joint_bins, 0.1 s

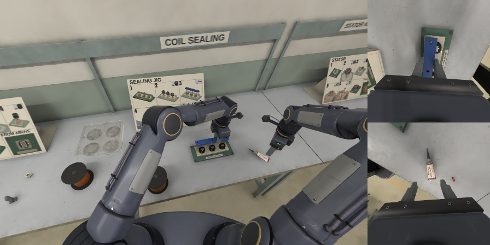R joints 29 29 4 95 -26 50 -62, 443 -415 107, 0 0 -100, 80 -60 0, 60. L joints -33 78 14 49 -31 70 -26, 519 -176 79, 0 0 -100, -98 -21 1, 26. Torso joints 531. Base. Head 0 49. Camera 52 -2 742, 66 0 -75, 0 -100 0

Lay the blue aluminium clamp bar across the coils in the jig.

128 128 128 128 128 128 128 140 128 128 128 128 128 128 129 45 128 128 128 128 128 128
